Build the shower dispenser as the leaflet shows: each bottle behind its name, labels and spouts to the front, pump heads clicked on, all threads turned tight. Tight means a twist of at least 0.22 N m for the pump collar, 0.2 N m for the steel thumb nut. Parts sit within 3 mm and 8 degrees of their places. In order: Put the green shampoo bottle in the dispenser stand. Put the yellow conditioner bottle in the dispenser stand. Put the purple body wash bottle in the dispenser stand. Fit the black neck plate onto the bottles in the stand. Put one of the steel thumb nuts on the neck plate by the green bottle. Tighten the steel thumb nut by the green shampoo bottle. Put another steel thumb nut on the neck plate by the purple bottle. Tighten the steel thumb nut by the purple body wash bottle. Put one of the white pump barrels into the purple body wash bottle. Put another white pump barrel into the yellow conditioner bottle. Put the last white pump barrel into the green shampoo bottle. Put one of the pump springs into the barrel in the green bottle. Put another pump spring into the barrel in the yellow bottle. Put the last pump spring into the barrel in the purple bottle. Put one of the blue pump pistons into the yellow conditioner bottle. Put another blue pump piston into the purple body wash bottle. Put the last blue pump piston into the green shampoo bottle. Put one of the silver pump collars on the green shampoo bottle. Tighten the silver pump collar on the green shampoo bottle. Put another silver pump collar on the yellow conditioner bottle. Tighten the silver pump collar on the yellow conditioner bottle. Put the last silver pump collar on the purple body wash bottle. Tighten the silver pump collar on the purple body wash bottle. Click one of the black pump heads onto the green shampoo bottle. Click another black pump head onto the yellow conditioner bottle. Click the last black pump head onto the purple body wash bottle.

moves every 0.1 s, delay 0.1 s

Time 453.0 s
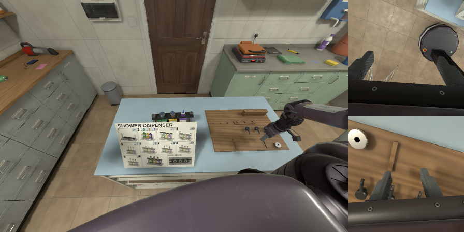C552 R653675336500600499410499457049e617560287 L364579259500600500595500530110e397501192 E483552

R546512486501486500500e488529514
R534507491501489499500
R522504493500493499500
R510502496
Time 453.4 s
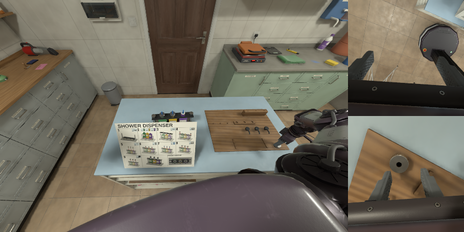C552 R669680332499600500419499441049e613570290 L364579259500600500595500530110e397501192 E483552

hold
R499499500
hold
R500500499
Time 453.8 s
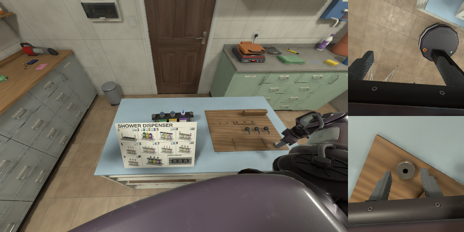C552 R672681331500600499421499439049e612573291 L364579259500600500595500530110e397501192 E483552

R500506499
R500513499
R500515499
R500513498501500500460
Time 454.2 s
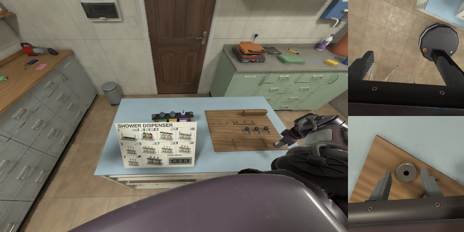C552 R672684331500600499421499439049e610578291 L364579259500600500595500530110e397501192 E483552

R499507498501500500460
R499501498500501500460
Re501498500
R499499499500500500465
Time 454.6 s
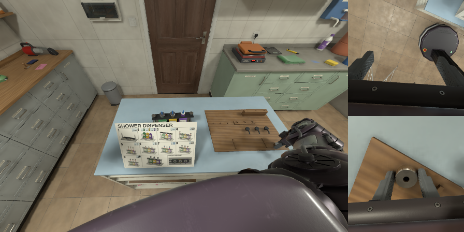C552 R672688331499600500420499440034e607587290 L364579259500600500595500530110e397501192 E483552

hold
hold
hold
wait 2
R499497499e501495503
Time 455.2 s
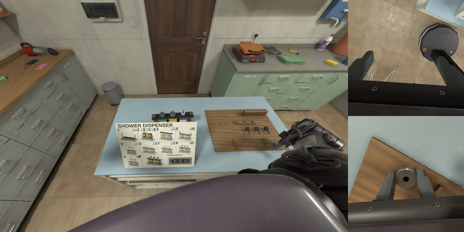C552 R673688331499600500420499440034e608586290 L364579259500600500595500530110e397501192 E483552

R499494499e502492504
R500490499e504487504
R499487499500500499500e507480504
R492482501500498499500
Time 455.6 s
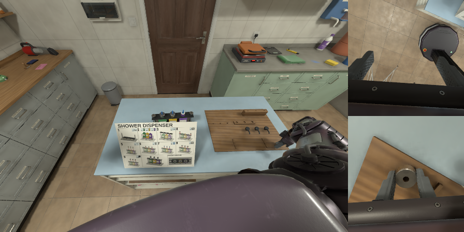C552 R673685331500600500420500440034e610579291 L364579259500600500595500530110e397500192 E483552

R482478503500496500500
R465480506500491501500
R449483511500487501500
R442484514499485500500
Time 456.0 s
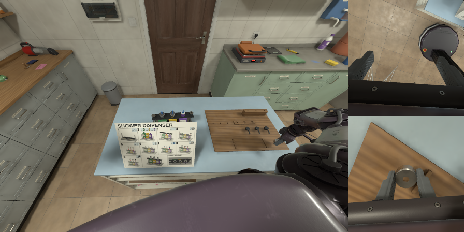C552 R661677334500600500427500432034e617561286 L364579259500600500595500530110e397501192 E483552

R441484515499484500500
R442484515500484501500
R443484515500485501500
R443484515500485500500
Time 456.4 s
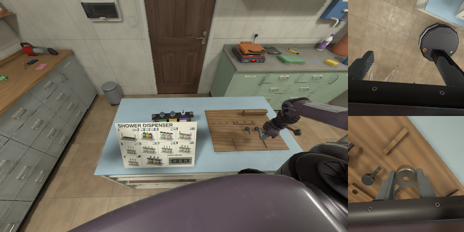C552 R639671340500600500443500418034e620557282 L364579259500600500595500530110e397500192 E483552

R443484515500485500500
R443485514500485500500
R442485515500485500500
R443484515500485501500
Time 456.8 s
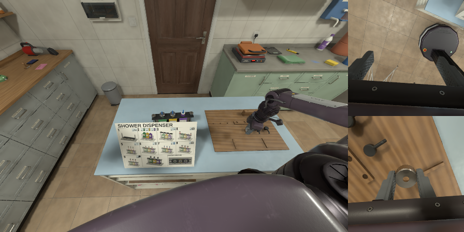C552 R611664348501600500466500406034e619556285 L364579259500600500595500530110e397500192 E483552

R443484514500485501500
R443485514500485500500
R444484515500484500500
R444484514500484500500
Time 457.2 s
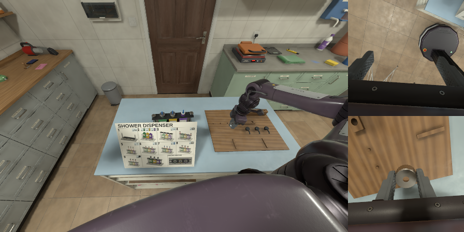C552 R586657355500600500489500401034e613557295 L364579259500600500595500530110e398500192 E483552

R443484514500485500500
R443485514500485500500
R444484515500485500500e467494533
R444485514500485500500e461484533 Le500500503
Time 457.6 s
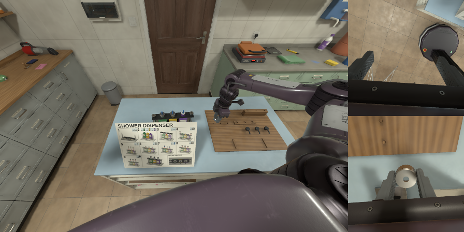C552 R564651361500600500510500401034e605557305 L364579259500600500595500530110e398500191 E483552

R443484515500485500500e456478532
R444484515500485500500e454481528
R445485514500485500500e451484524
R448489513500485500500e449488520
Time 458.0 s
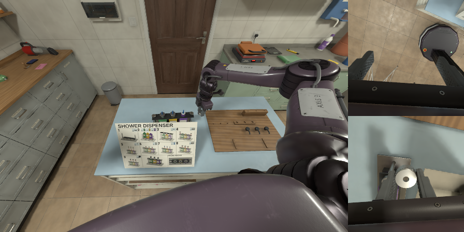C552 R539644368500600500533500406034e587549318 L364579259500600500595500530110e398500191 E483552

R453494512501487501500e453494515
R465501509501490501500e463501510
R478504506500494500500e472506507
R490503502500497500500e486504503
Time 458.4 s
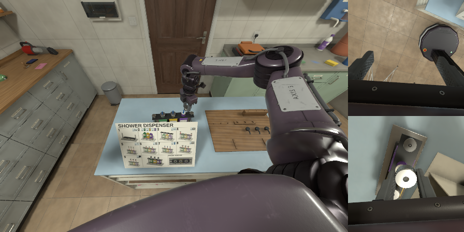C552 R517642373501600500552500415034e566546325 L364579259500600500595500530110e399500191 E483552

hold
hold
hold
hold
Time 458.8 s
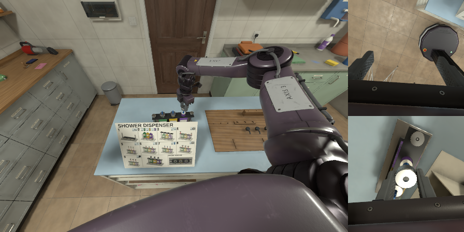C552 R515642374500600500553500415034e565546325 L364578259500600500595500530110e399500191 E483552

R501501499
hold
R501503499
R502504499
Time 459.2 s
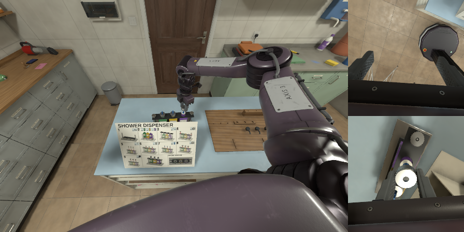C552 R515643374501600500553500415034e565546325 L364579259500600500595500530110e399500191 E483552

R502505498
R502505498
R501505499
R501505500
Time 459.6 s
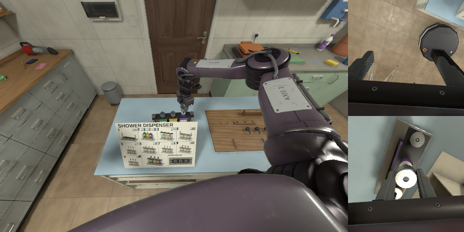C552 R515645374501600500553500415034e564547325 L364579259500600500595500530110e399500191 E483552

R501505499
R501505499
R502504499
R502504499
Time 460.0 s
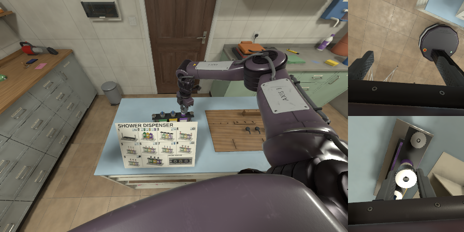C552 R515647374501600500553500415034e564548325 L364579259500600500595500530110e399500191 E483552

R502505499
R501505499
R501505499
R501505499
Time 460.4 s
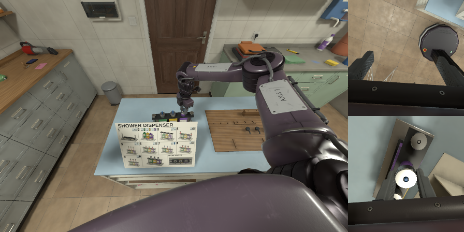C552 R515650374501600500553500415034e563550326 L364579259500600500595500530110e399500191 E483552

R501503499
R501502499
hold
R502502498
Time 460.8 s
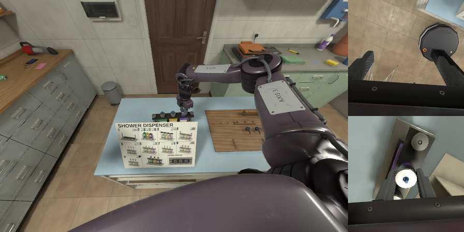C552 R515651374501600500553500415034e563551326 L364579259500600500595500530110e399500191 E483552

R502503498
hold
R502504499
R502505499
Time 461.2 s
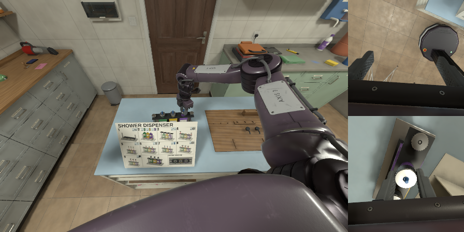C552 R515652374500600500553500415034e563551326 L364579259500600500595500530110e399500192 E483552

R502500499
hold
hold
hold
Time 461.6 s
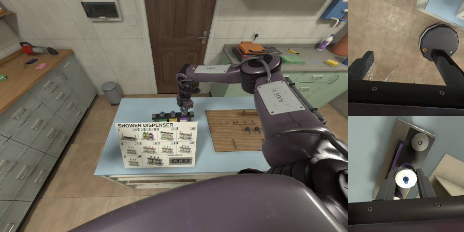C552 R515652374501600500553500415034e563551326 L364579259500600500595500530110e399500191 E483552

R501498498
hold
R501499499500502500500
R501501500500509500500
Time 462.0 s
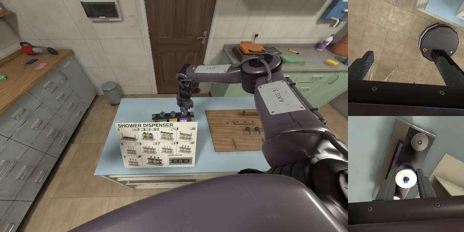C552 R515651374501600500553500415034e563551326 L364579259500600500595500530110e399500191 E483552

R501502500500515500500
R501502499500517501500
R501501499500518501500
R501501498500518500500
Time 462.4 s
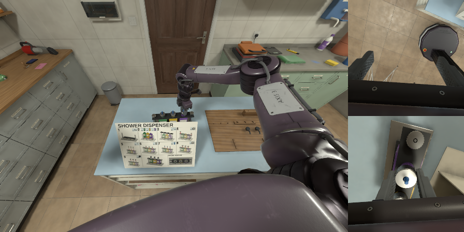C552 R515652374500600500533500406034e564553326 L364579259500600500595500530110e399500191 E483552

R501502498500518500500
R501502498500518500500
R502501498500518500500
R502501498500518500500
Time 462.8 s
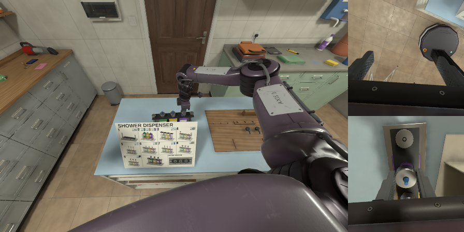C552 R515653374500600500505500400034e564555326 L364579259500600500595500530110e399500191 E483552

R502501499500515500500
R503500499501501500500
R502500499501487500500
R501500500500482500500
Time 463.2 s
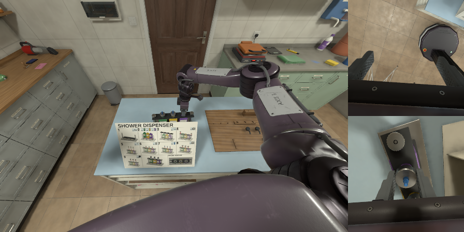C552 R516653374501600500492500400034e565556325 L364579259500600500595500530110e399500191 E483552

R501500500500482500500
R501500500500482500500
R501501500500482500500
R500501500500482500500
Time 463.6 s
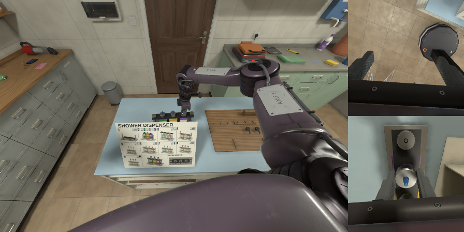C552 R516654374501600500520500402034e564554326 L364579259500600500595500530110e399500191 E483552

R500500500500482500500
R501500500501481501500
R502500499501482501500
R502500499500490500500
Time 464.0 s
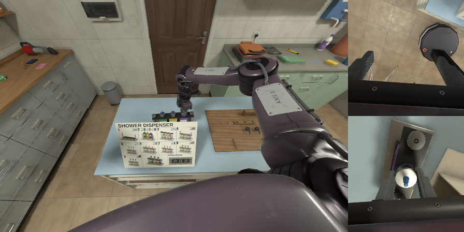C552 R515654374500600500548500412035e563553326 L364579259500600500595500530110e399500191 E483552

R502500499500497500500
R501500499500499500500
hold
R501500499500505500500
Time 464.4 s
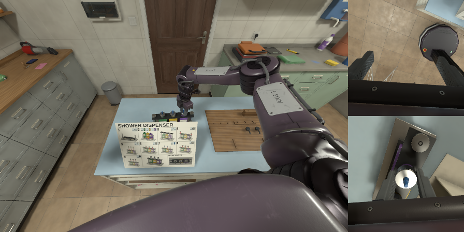C552 R515654374500600500553500415034e563552326 L364579259500600500595500530110e399500191 E483552

R501500499500525500500
R502500499500545500500
R502500499501553500500
R502500499501554500500
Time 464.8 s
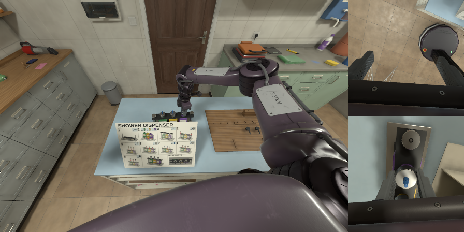C552 R515654374501600500509500400034e564556326 L364579259500600500595500530110e399500191 E483552

R501500499501554501500
R501500500501555501500e500509500
R501500500500555500500e497504499
R501500500500554500500e496503500
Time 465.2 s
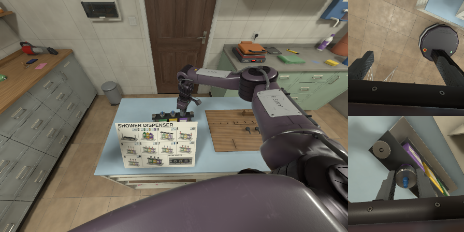C552 R515654374500600500432500427034e565559325 L364578259500600500595500530110e399500191 E483552

R501500500501554500500e496501501
R502500500501555500500e498499500
R502500500501555500500
R502500500501554500500e497500501
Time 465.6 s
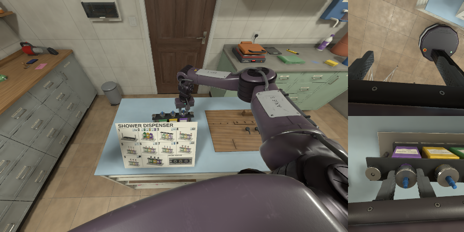C552 R515654374500600500400500501034e565560325 L364579259500600500595500530110e399500191 E483552

R502500500501555500500
R502500500501555500500e497501501
R502500500500555500500e496499500
R502500500500554500500e496499500
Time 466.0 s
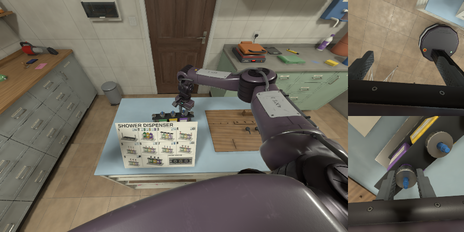C552 R515654374500600500434500575034e565559325 L364578259500600500595500530110e399500191 E483552

R502500500501554500500e498501500
R502500500501554500500e498502500
R502500500501555500500e498501500
R502500500501555500500e498501500
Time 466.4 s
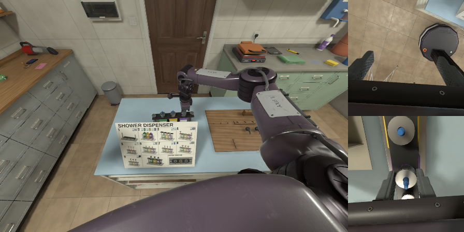C552 R515654374500600500501500600034e565560325 L364579259500600500595500530110e399500191 E483552

R502500500501555500500e497500501
R502500500501555500500
R502500499501554500500e498500501
R502500499501554500500
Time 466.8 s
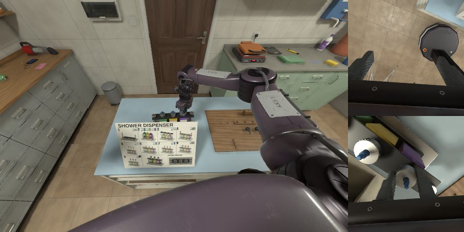C552 R515655374500600500582500557034e565560325 L364579259500600500595500530110e399500191 E483552

R501500499500554500500
R501500499500555500510e496509500
R502500499500555500509
R502500499501549500500
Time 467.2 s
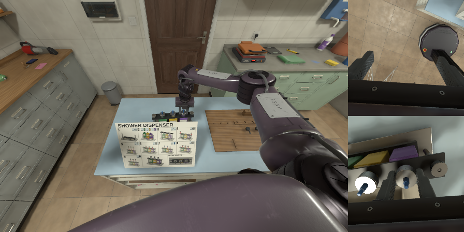C552 R515655374500600500599500488034e565563325 L364578259500600500595500530110e399500191 E483552

R502500499501529500500
R501500499500509500500
hold
hold
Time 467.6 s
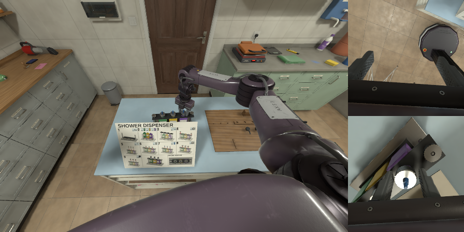C552 R515655374500600500583500445043e565565324 L364579259500600500595500530110e399500191 E483552

hold
hold
R501499499500496500500
R501499499500477500500
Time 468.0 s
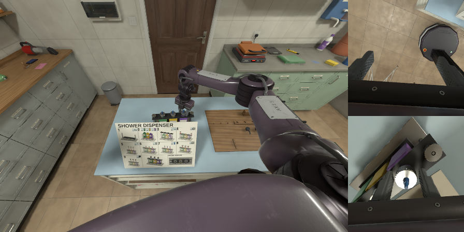C552 R515655374501600500584500446043e565565324 L364579259500600500595500530110e399500191 E483552

R501499499500456500500e497491501
R501499499500447500500
R502499499500446500500e494484503
R501499498500446500500
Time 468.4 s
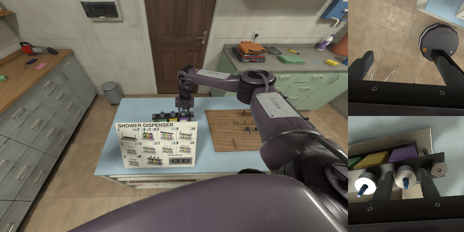C552 R515655374501600500598499518043e565560325 L364578259500600500595500530110e399500191 E483552

R501499499500446500500e493487502
R501500498500446500500
R501499499500446500500
R502499499500445500500
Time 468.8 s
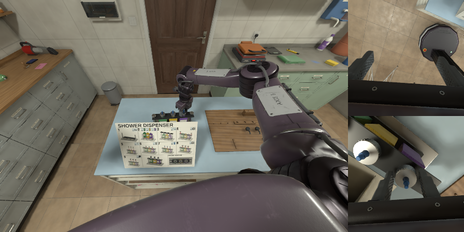C552 R515655374500600501552499585043e563555326 L364579259500600500595500530110e399500191 E483552

R501499499500445500500
R501499499500446500500
R501500499500446500500e491489501
R501499499500445500500
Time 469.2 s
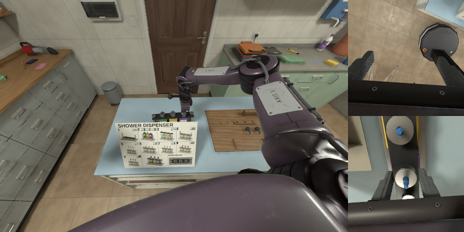C552 R515655374500600500472500596043e561550326 L364579259500600500595500530110e399500191 E483552

R502499499500446500500e496497501
R502499499500446500500e498506500
R502500499500446500500e497505500
R502500499500446500500
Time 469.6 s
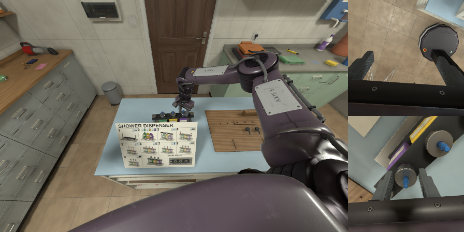C552 R515655374500600500415500552043e561550326 L364579259500600500595500530110e398500191 E483552

R501499500500446500500e496499501
R501499499500445500500e499504501
R501499499500445500500e499503501
R501500499500446500500e497501501
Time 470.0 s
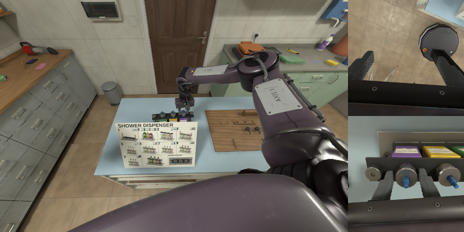C552 R515655374500600500404500472043e561549326 L364579259500600500595500530110e399500191 E483552

R501500499500446500500e498502501
R501499499500445500500e499503501
R501499498500445500500
R502500499500446500500e495501500
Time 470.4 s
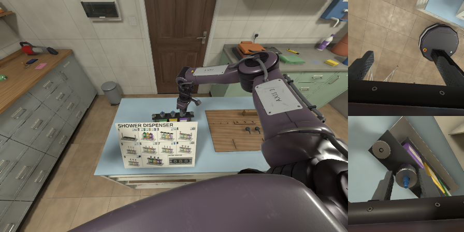C552 R515655374500600500457500410043e561550326 L364579259500600500595500530110e399500191 E483552

R501500499500446500460
R501499499500446500460e495497501
R501498499500449500460 Le497497503
R503500499500469500462
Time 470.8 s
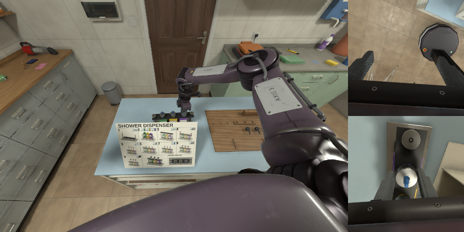C552 R515655374500600500546500411034e560548326 L364579259500600500595500530110e398501191 E483552

R502501499500489500500
R502501500
hold
hold
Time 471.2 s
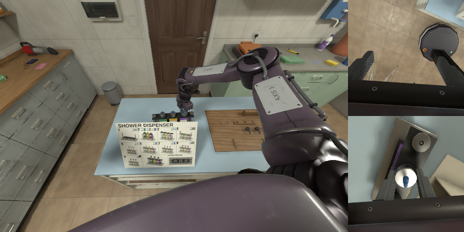C552 R515655374500600500554500416034e560547326 L364579259500600500595500530110e399500191 E483552

hold
R502501499500524500500
R502501499500547500500
R503501499500554500500
R503501499500554500500
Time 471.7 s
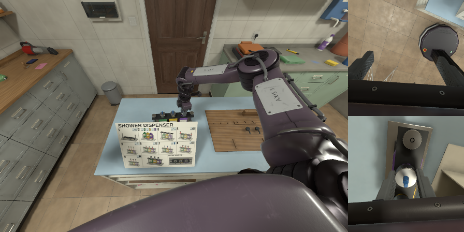C552 R515655374500600500522500403034e561549326 L364579259500600500595500530110e399500191 E483552

R502501499500554500500
R502501499500554500500
R502501499500554500500e500510499
R502501499500555500500
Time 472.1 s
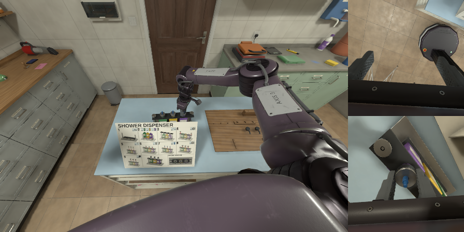C552 R515655374500600500444500417034e563555326 L364579259500600500595500530110e399500191 E483552

R502501499500555500500
R502501499501554500500
R502501499501554500500
R502501499500554500500e498505499
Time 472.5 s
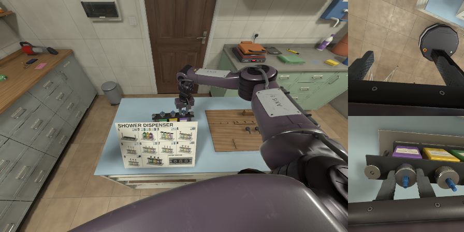C552 R515655374500600500400500495034e565560325 L364578259500600500595500530110e399500191 E483552

R502501499500554500500
R502501499500554500500e497502500
R502501499500554500500e495498501
R501501499501554500500e496499501
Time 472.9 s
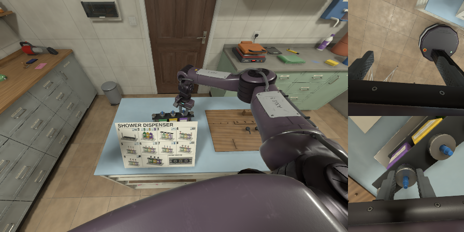C552 R515655374500600500422500562034e565561325 L364578259500600500595500530110e399500191 E483552

R501501499501554500500
R502501499500554500500e497502500
R502501500500554501500e497499501
R501501500500553500500e496500500
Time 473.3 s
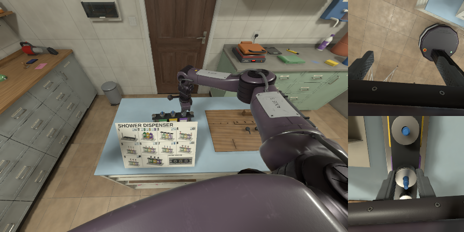C552 R515655374500600500493500600034e565561325 L364579259500600500595500530110e399500191 E483552

R501501500501553500500e497501500
R502501500501554500500e498502500
R502501500501554500500e496500501
R502501500501554500500
